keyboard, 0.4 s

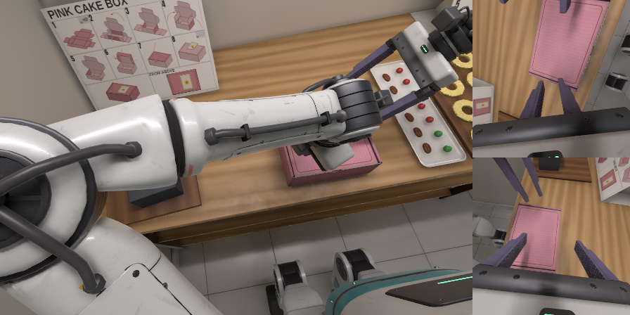R 238 460 334, -62 78 -9, -15 -1 99, 110. L 103 479 242, -3 94 33, 52 30 -80, 32. Base. Camera 627, -7 91 40, 100 8 0

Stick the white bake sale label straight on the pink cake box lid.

L> a55 w13 i3 q11 j12
